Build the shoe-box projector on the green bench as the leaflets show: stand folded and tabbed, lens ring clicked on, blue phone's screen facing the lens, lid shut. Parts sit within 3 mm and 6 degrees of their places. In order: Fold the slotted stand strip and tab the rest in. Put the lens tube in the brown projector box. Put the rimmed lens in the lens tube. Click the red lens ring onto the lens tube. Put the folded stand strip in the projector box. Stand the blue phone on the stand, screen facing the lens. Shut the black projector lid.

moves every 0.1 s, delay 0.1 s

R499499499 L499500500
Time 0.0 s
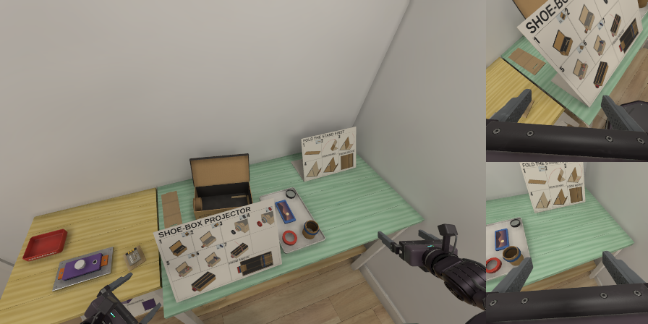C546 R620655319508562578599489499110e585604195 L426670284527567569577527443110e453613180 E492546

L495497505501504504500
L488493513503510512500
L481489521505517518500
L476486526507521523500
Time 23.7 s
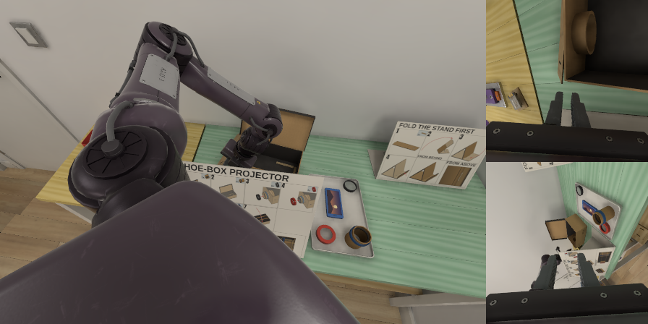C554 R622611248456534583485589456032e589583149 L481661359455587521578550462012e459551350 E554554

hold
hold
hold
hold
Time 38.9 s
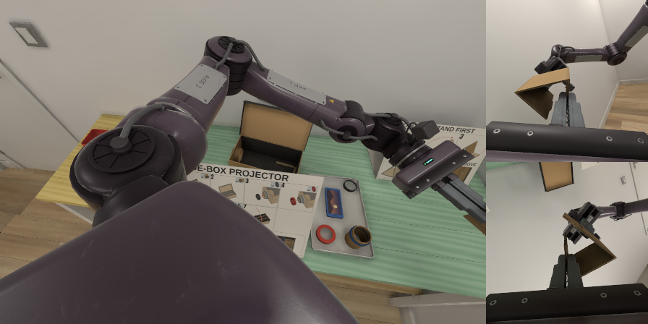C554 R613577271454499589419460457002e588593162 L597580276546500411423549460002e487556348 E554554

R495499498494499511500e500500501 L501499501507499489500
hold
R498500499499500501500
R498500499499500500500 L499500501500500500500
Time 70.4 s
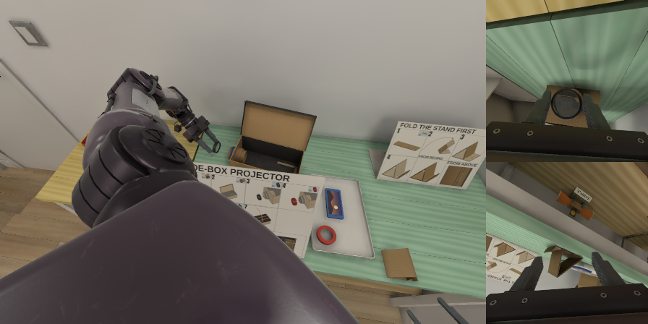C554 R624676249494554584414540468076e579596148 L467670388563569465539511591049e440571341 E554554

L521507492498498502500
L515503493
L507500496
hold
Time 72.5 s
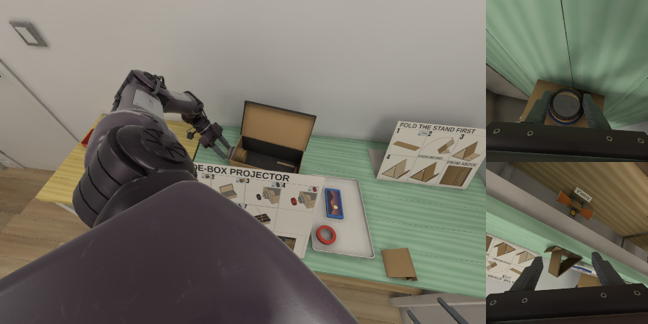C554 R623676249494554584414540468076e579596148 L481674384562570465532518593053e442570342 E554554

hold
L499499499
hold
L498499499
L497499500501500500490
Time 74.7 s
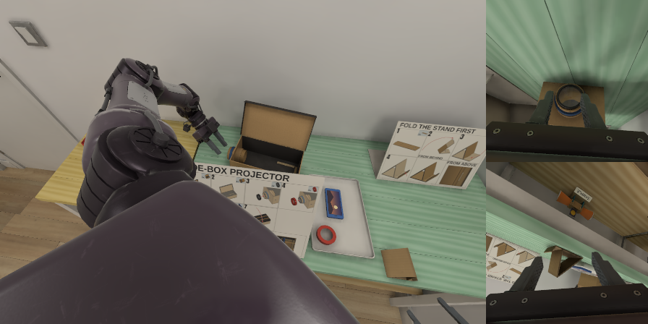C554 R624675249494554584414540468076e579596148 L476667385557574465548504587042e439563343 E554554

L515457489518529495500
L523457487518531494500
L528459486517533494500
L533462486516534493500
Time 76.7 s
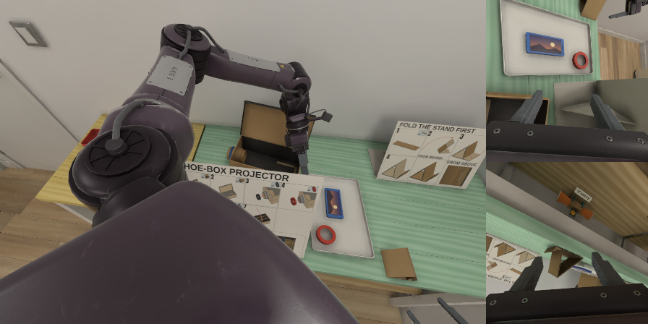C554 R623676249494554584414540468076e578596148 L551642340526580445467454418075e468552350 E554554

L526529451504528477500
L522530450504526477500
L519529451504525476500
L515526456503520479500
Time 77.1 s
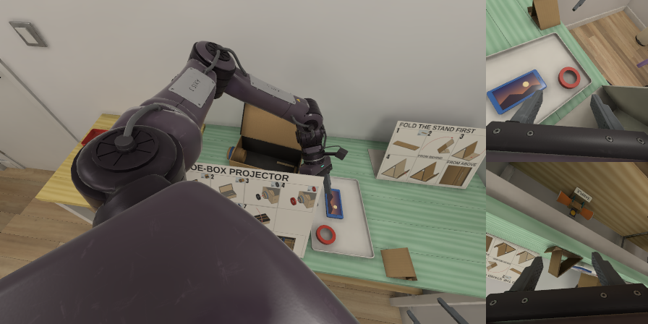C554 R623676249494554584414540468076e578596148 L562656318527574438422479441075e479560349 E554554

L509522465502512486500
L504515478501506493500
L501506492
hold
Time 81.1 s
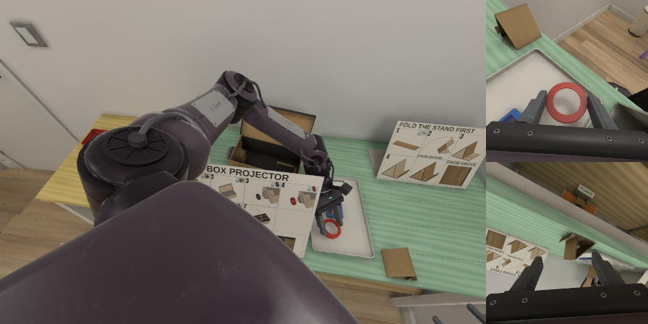C554 R632660245494555584410534472076e581590144 L571667302528567431414485451062e490572343 E554554

R529446486500506509500 L522451529488479525500
R528447486500505509500 L522452529489478526500
R527447486500505508500 L521452528490477526500
R524453488500504506500 L520451528493477526500
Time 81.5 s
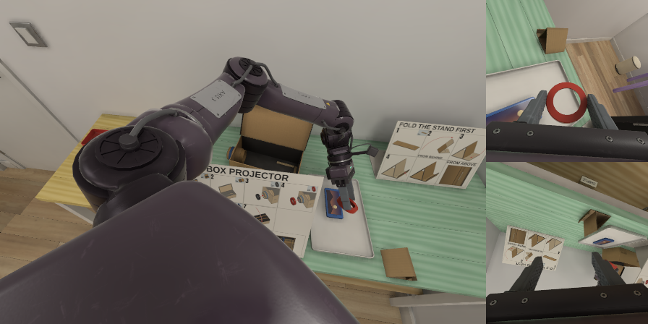C554 R645636238494554584404521480076e585581141 L581646315525565428448446433062e495564343 E554554

R519462490500502504500 L519451528495478524500
R510478494500501502500 L516458524496482519500
R501492499 L511468518498487513500
L505482509499493506500
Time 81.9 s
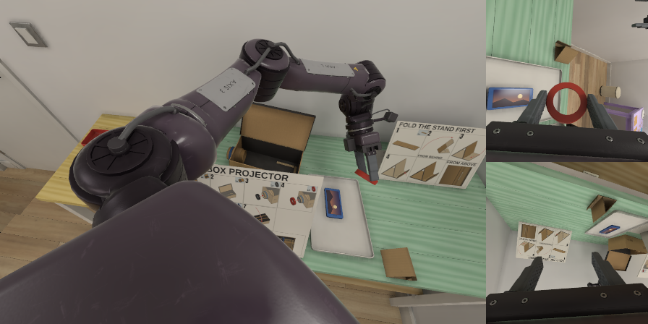C554 R652623235494554584403516483076e589575142 L589628326525568431487431429062e504554340 E554554

L500494503
L497500500500500500500
R498499500
hold
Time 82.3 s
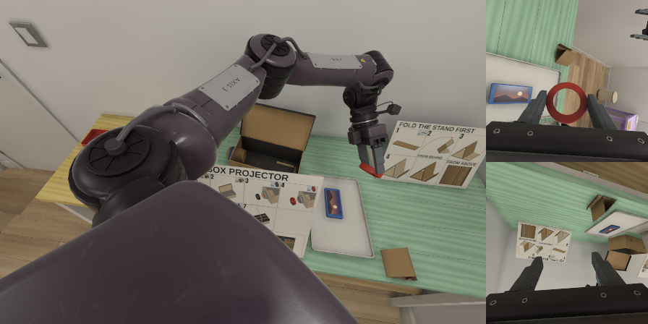C554 R652623235494554584403516483076e589575142 L591623328525569432495430428062e507551339 E554554

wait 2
L497500499
hold
L497500499
hold
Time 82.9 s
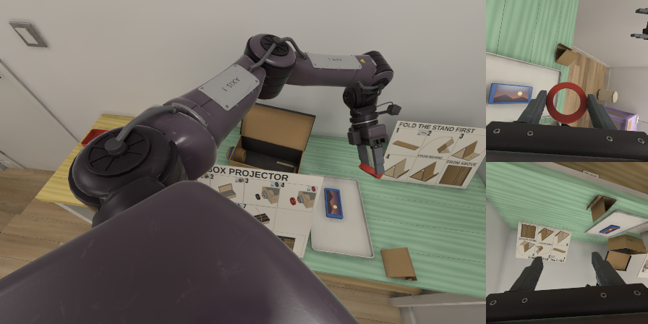C554 R652623235494554584403516483076e589575142 L590624328525569432495430428062e506551339 E554554

hold
B500500502
B500500509
B500500519
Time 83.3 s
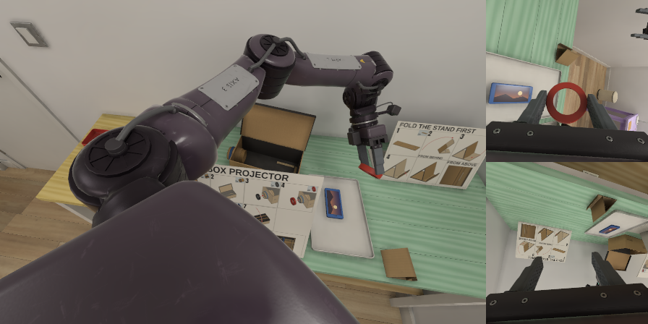C554 R652623235494554584403516483076e588575142 L590624328525569432495430428062e506552339 E554554

B500500529
B500500539
B499500547
B499500554
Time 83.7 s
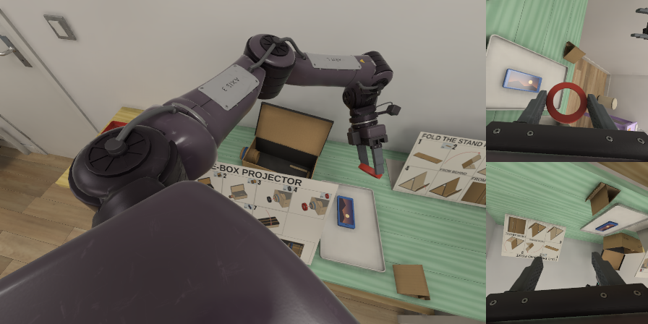C554 R652623235494554584403516483076e587575141 L590624328525569432495430428062e508552339 E554554

B499499561
B500499567
B500500571
B499500575
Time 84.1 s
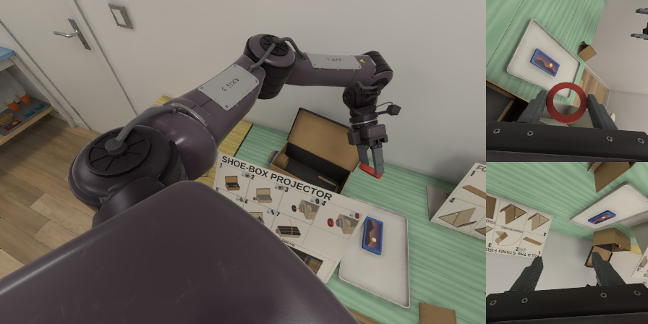C554 R652623235494554584403516483076e586575140 L590624328525569432495430428062e509552339 E554554

B499499577
B499499578
B499500578
B499500576
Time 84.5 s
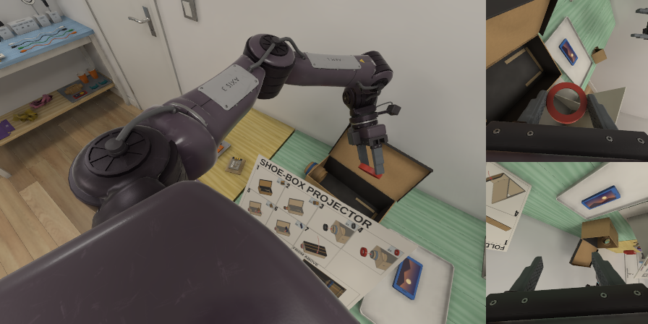C554 R652623235494554584403516483076e586575139 L590624328525569432495430428062e510552339 E554554

B500500573
B500499569
B499499563
B499500556
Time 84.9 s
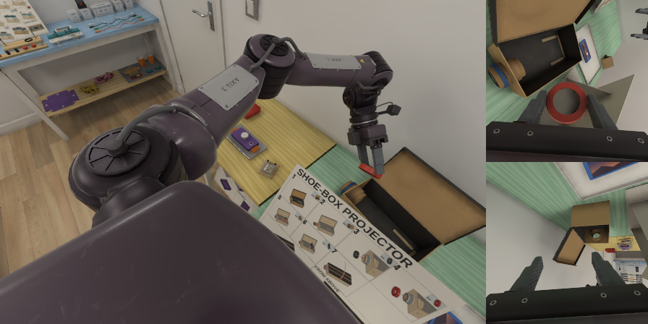C554 R652623235494554584403516483076e589575142 L590624328525568432495430428062e506552339 E554554

B500500549
B500500541
B499500533
B500500523
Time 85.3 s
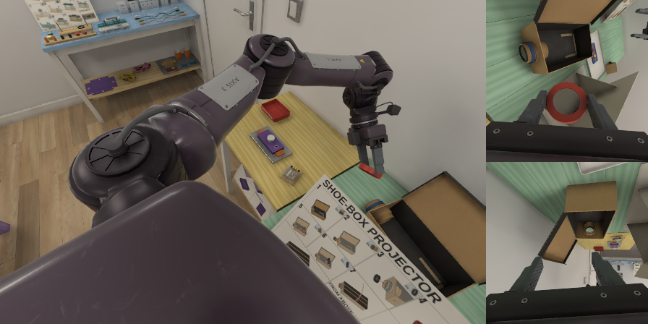C554 R652623235494554584403516483076e589575142 L590624328525568432495430428062e506552339 E554554

B500500513
hold
hold
hold
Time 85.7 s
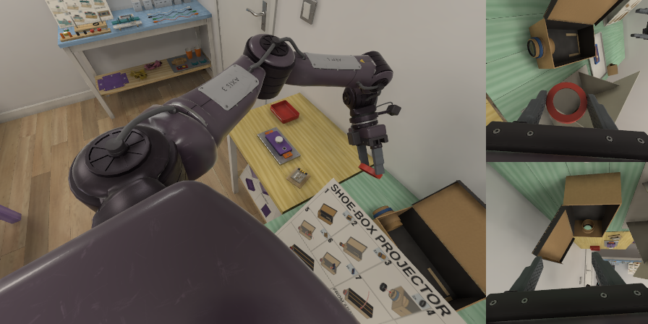C554 R652623235494554584403516483076e589575142 L590624328525569432495430428062e506552339 E554554

hold
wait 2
R498501500 L498502499
R498507500e502509504 L498507499e505508497
R498513500e502517503 L498513499e504516497
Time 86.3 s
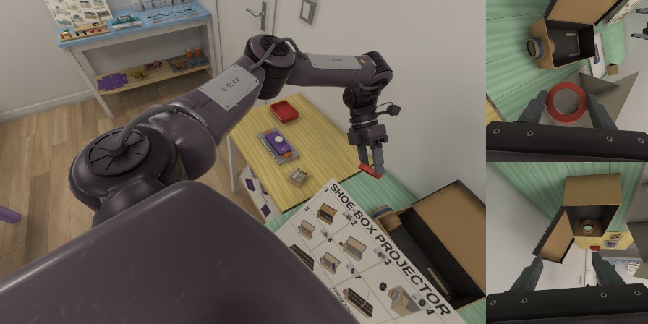C554 R652624235494554584403516483076e589575142 L590624328525569432495430428062e506552339 E554554

R498519500e502522503 L498519500e504521497
R498523500e502523504 L498523500e505523497
R498526500e502524505 L498526499e506524496
R498523500e502523505 L498523499e505523497
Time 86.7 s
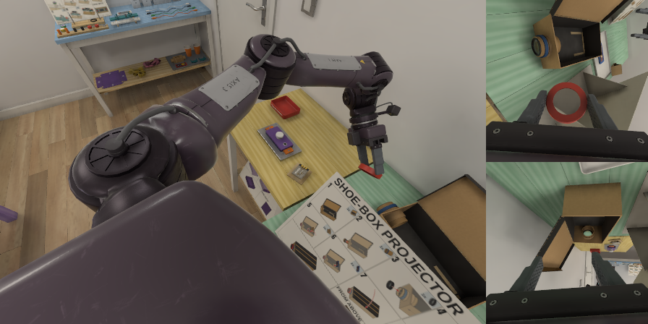C554 R652624235494554584403516483076e589575142 L590624328525569432495430428062e506552339 E554554

R498519500e502522503 L498519499e504521497
R497519500e502522503 L498520499e504521497
R497520500e502522504 L497520500e505521497
R498517500e502520504 L498518500e505520497
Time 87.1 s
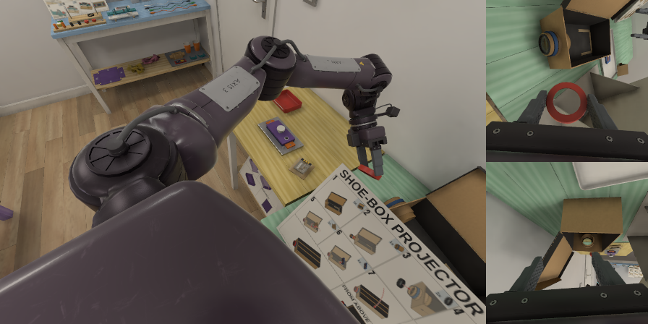C554 R652625235494554584403516483076e589577143 L590625328525569432495430428062e507553339 E554554

R498517500e502520503 L498517499e504519497
R498517500e502520503 L498517499e504519498
R498519500e502521504 L498519499e504521497
R498519500e502521504 L498520499e505521497
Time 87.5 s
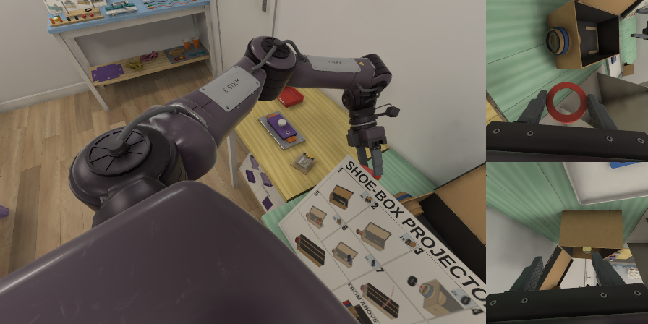C554 R652625235494554584403516483076e589576143 L590625328525569432495430428062e507552339 E554554

R498518500e502520504 L498519499e504520497
R498515500e502519503 L498516500e504518498
R498510500e502518502 L498510500e503516499
R498504500 L498504499
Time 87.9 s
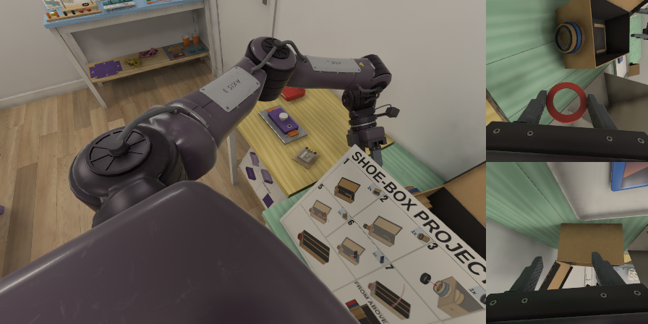C554 R652625235494554584403516483076e589576143 L590625328525569432495430428062e507552339 E554554

hold
hold
hold
R499500500
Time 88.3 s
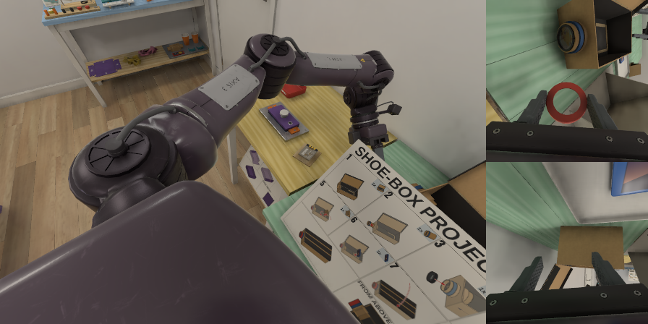C554 R652623235494554584403516483076e589575142 L591623328525569432495430428062e507552339 E554554

R498499501 L498499500
R493494507503493494500 L497492500501500501500
R487488515508485486500 L496483500504500503500
R483480519511479480500 L492483499512499509500
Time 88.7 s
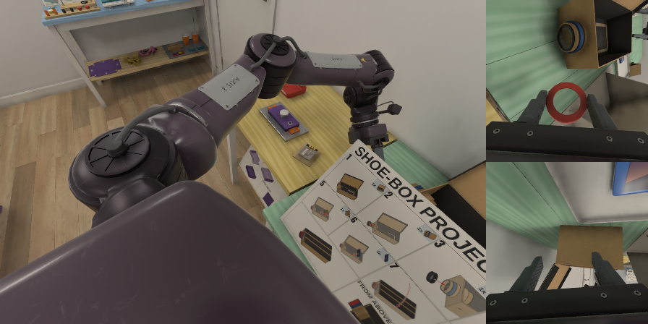C554 R651622236492552585404520479076e589575143 L590622328524569432496431428062e506551339 E554554

R481473518512477476500 L486489497520497516500e503472496
R482467517513477474500 L481492495523492519500e499469498
R483466517513478474500 L478492493523485519500e495468498
R485466520513479472500 L479493492517477515500e492476500
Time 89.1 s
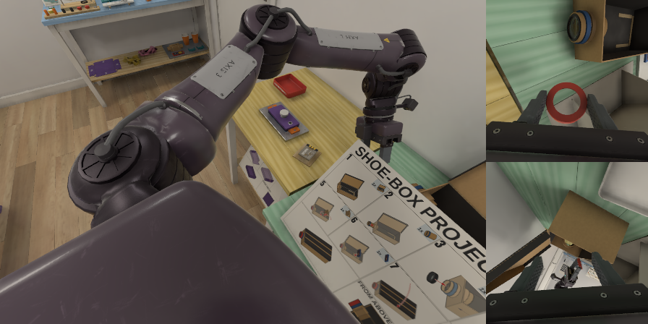C554 R645613243481543588424551459076e592573145 L587617327514585450510448415062e504539340 E554554

R487467522513480471500 L484497492510470511500e489492504
R489469525512481471500 L491501493500467507500e487506508
R490472527511481470500 L498504494492466503500
R492474530511482469500 L504506496487467501500
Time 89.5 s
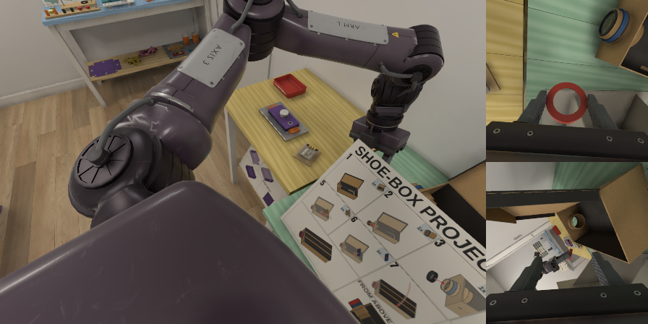C554 R640599253469536588469583455076e597569151 L579615324508596473551473418062e498534343 E554554

R492478532510483468500 L507507496483469500500
R492483533508484467500 L511508498480471499500
R493487534506484467500 L513509499478472499500
R492493535503483467500 L516509501476473499500
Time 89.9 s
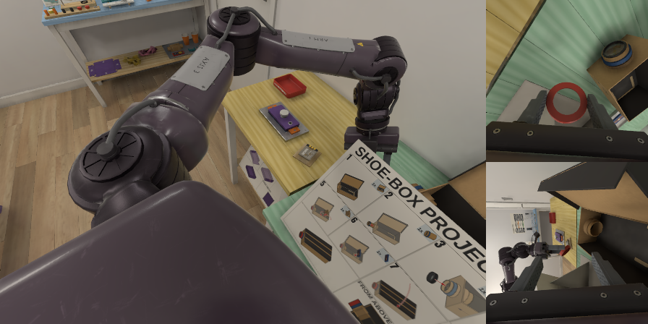C554 R636588268463541584531590469076e602563161 L583619322525587458585459466062e491545347 E554554

R491499536501483467500 L519510504475475498500
R490507535499483468500 L523512506478480498500
R488513533497483468500 L526514509483484498500
R487520530494482469500 L534519512490491499500
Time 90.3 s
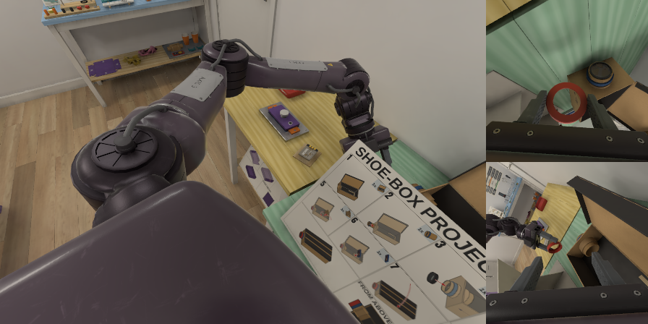C554 R633588284467557575577563486076e607555174 L592624323545569443588455515062e487559347 E554554

R485526527491481471500 L542524516496497500500e558503475
R485534524488481473500 L542521513e562497468
R484543520485480474500 L536513509e556502463
R484543516485481478500 L524507497e536506470
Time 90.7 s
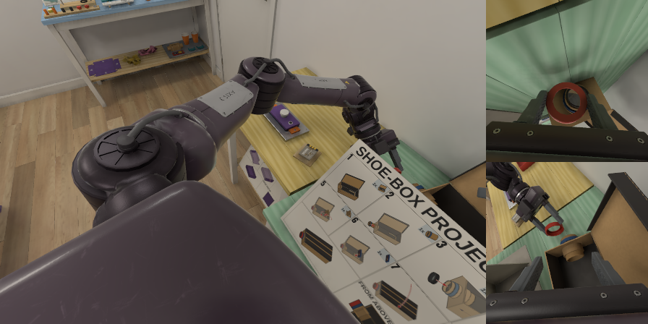C554 R627600297478579557597522507076e607548191 L609633329549562439587458527062e506562337 E554554

R488540512487485483500 L512503485e514505486
R493526506491491490500 L504501485e504504494
R496509501 L499499493501500499500e503503496
L498499497
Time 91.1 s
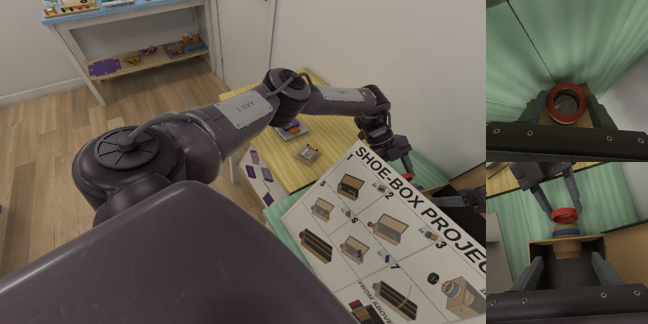C554 R623616302489592537596501528076e603546208 L616636326550563440586457527062e514563331 E554554

R499500498
hold
hold
L498498499
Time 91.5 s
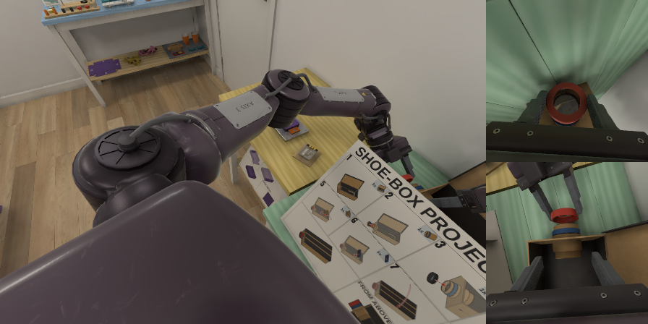C554 R622617303489593536596500528076e603546208 L616636326550563440586456526062e514564331 E554554

R499499499
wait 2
R497513506
R494526512
R495532511 L499499499
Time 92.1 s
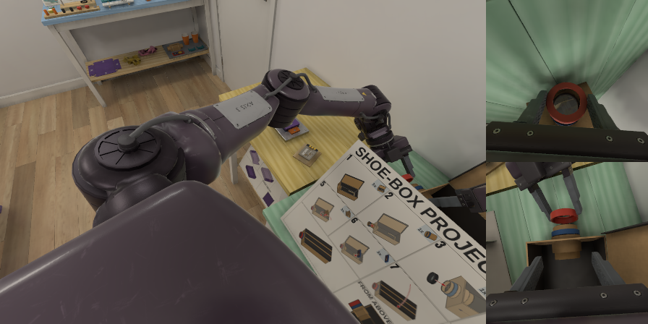C554 R622619304489593536596500528076e603547210 L617636326550563440586456526062e514564331 E554554

R497529507500500499500
R497523504 L498498498
R497516502
R499508500
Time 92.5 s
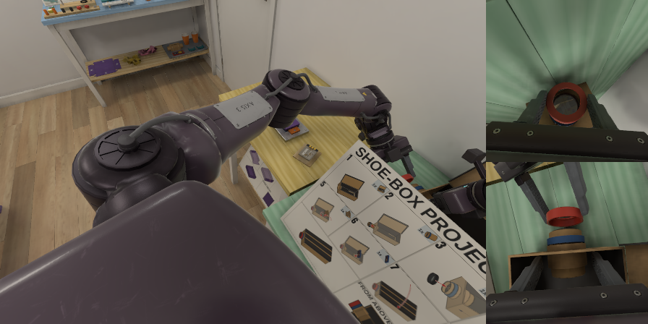C554 R621632308489593535596500529076e600553215 L617636326550563440586456526062e514564331 E554554

hold
R499499499
R498499499500500500497
hold
R499499499
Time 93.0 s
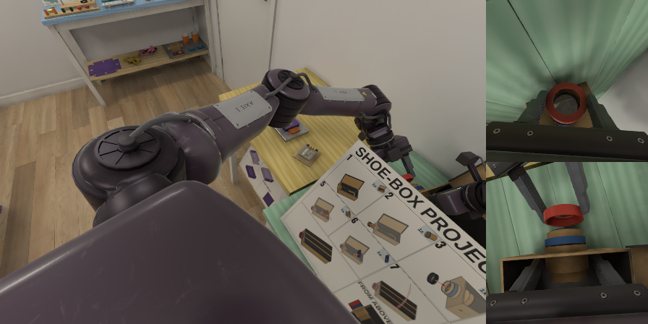C554 R621635309490593536596500529076e600554216 L617636326550563440586456526062e514564331 E554554

R499499499501500500497
hold
R499499498500500500497
hold
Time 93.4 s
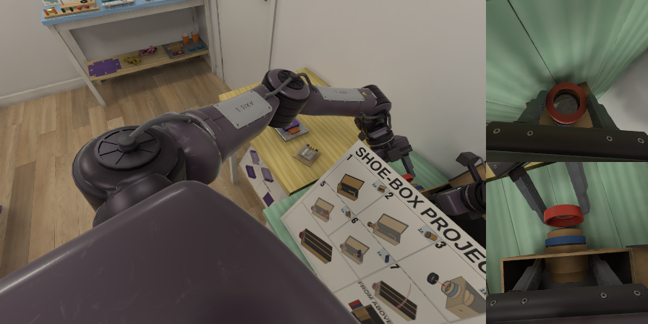C554 R621635309490593536596500529070e600555215 L617636326550563440586456526062e514564331 E554554

R499499499500500500497
hold
R499499499500500500497
hold
hold
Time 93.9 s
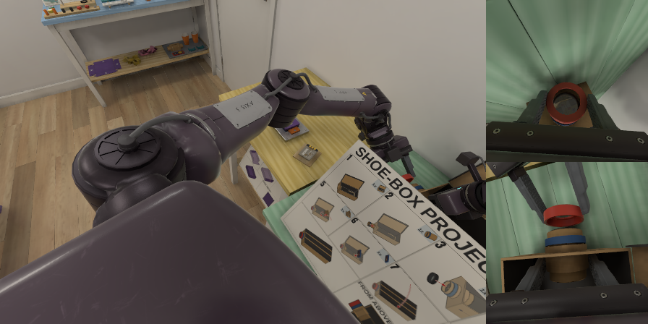C554 R621635309490593536596500528064e600555215 L617636326550563440586456526062e514564331 E554554

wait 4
R499499498
hold
hold
L499499494499499500500
L500499491
L501499490
L501498490
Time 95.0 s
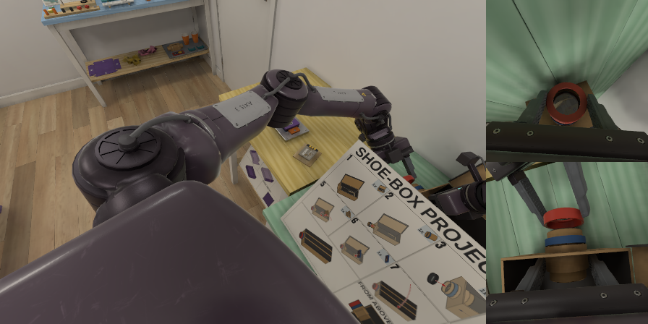C554 R621635308490593536596500529064e600555215 L617636324551562440586456527062e514564331 E554554

L500498490501500500500
L500498491502500500500
L500498491502500501500
L501498492503500501500
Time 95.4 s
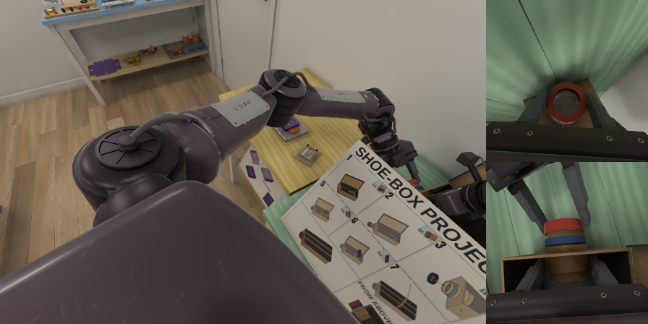C554 R621635308490593536596500529064e600555215 L618636321551563441586456527062e513564332 E554554

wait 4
L499499498
hold
hold
R498499500501500500500 L500500496
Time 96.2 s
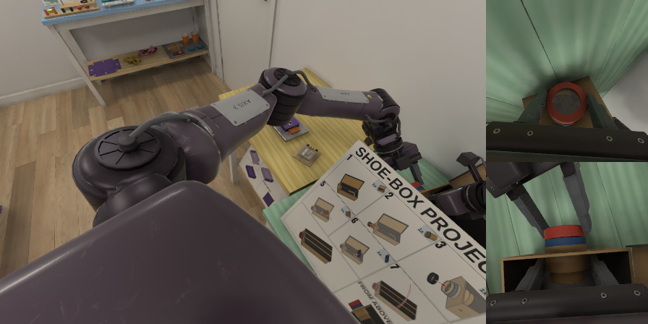C554 R621635308490593536596500529064e600555215 L619635319550565443586456526062e513563332 E554554

R497499501 L501500494499500500500
R497500503502500500500 L501500493
R496500505 L502501491499501499500
R496500505502500501500 L502501489
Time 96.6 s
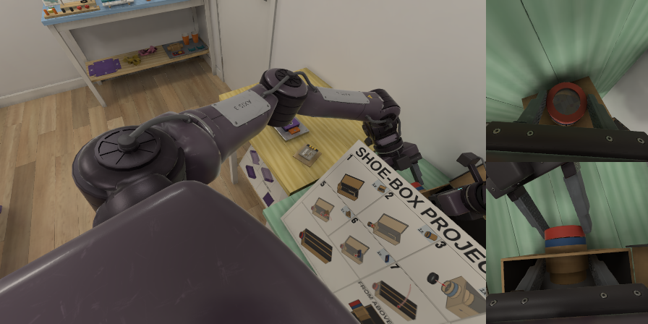C554 R621635308490593537596499528064e601555215 L619636319550565443586457526062e514564332 E554554

R496500506503500501500 L503501488
L503502487498501500500
R495500506502499501500 L502501488
R495500504501499501500 L501501490499501500500
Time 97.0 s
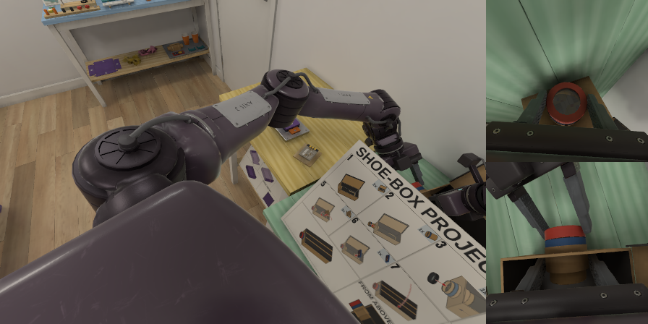C554 R622635309490592537596499528065e601555214 L620636319550564442586456526062e515564331 E554554

R496499502500499501500 L500500493500501500500
R497499500 L499499495500500500500
R497498499500500500500 L498499497
L498499497500500500500
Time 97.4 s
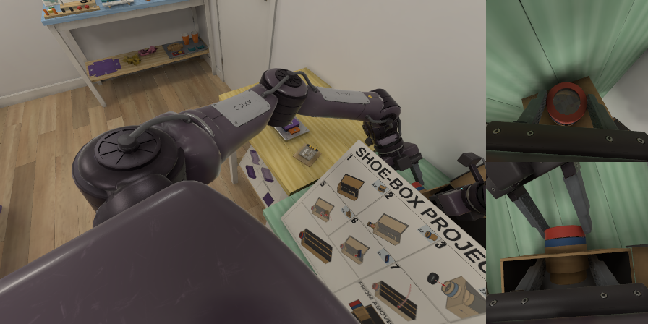C554 R621635308490593536596500528065e600555215 L619636319550565443586456526062e514563332 E554554

R498498499500500500500
hold
hold
R498499501501500500500 L500500496
R497499503502500501500 L500500494499500499500
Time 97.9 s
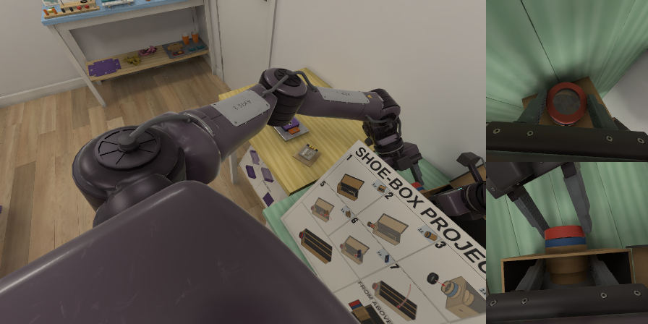C554 R621635308490593536596500528064e600555215 L619636319550565443586456526062e513563332 E554554

R496500505 L501501492
R496500506503500501500 L502501490498501500500
R495501508 L503502487
R495501509503499501500 L504502485
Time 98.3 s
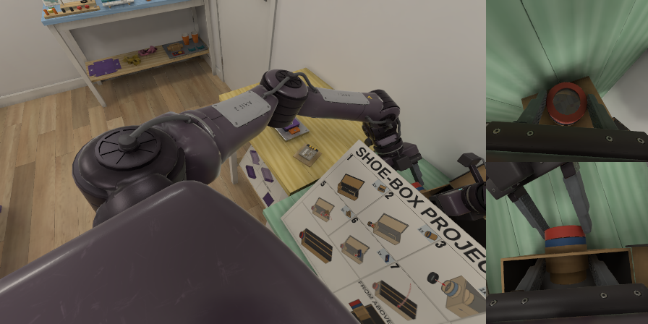C554 R622635309489592537596500528064e601555215 L619636319550564442586456526062e514564332 E554554

L503502485498502499500
hold
R495500506502500501500 L501501489499501500500
R496499503501500500500 L500500492
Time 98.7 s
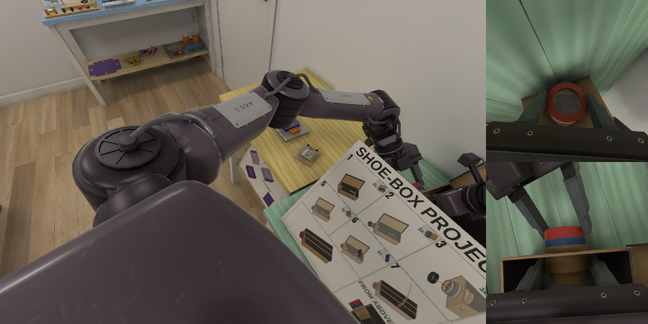C554 R622635309490592537596499528065e601555215 L620636319550564442586456526062e515564331 E554554

R496499501500500500500 L499500495500500500500
R497498499499500500500 L498499497501500500500
hold
R498498499 L498499498
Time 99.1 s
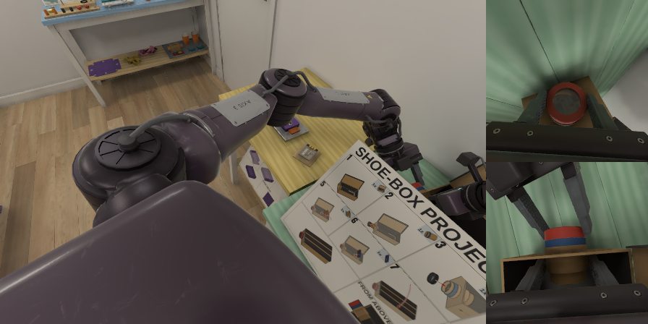C554 R621635308490593536596499528064e600554215 L619635318550565443586456526062e513564332 E554554

hold
hold
R498499499500500500512 L498499498500500500513
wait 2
L499499498
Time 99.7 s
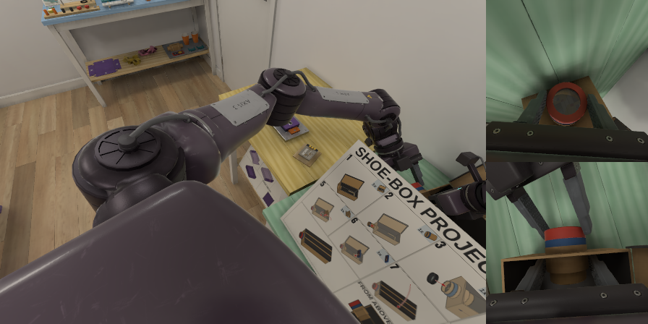C554 R621635308490593535596499528064e600554215 L619635318550565443586456526062e513564332 E554554

hold
hold
R500492497 L495496504
R500480495 L490488513
